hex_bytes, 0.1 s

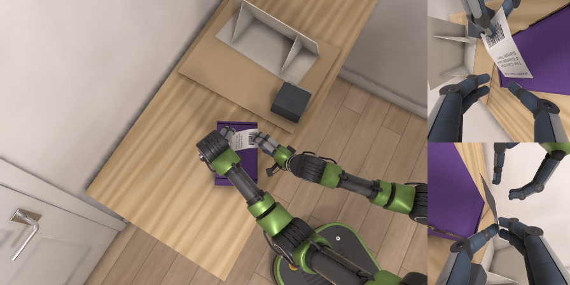R 146 1175 429, -72 20 66, -17 -98 11, 0, tips 0 -8 144, 12 6 146, -12 6 146. L 43 1168 429, 31 69 65, -27 72 -64, 30, tips 0 24 145, 12 -23 147, -12 -23 146. Base. Camera 2144, 0 94 33, 100 0 0

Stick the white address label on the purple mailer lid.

8127F781B800800800FFF8008008008008008008008008007E47F680C800800800C30800800800800800800800800800800800800
